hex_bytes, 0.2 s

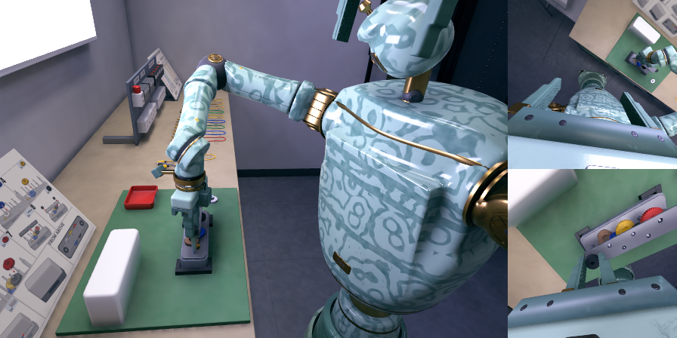R -129 496 601, -2 100 0, 18 0 98, 23. L 141 36 384, -15 99 -8, -44 0 90, 110. Base. Camera 631, 2 48 88, 100 -4 0

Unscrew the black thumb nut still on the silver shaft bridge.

8007FB7FD80D7EB2C6DFD800800800800800800000800800800
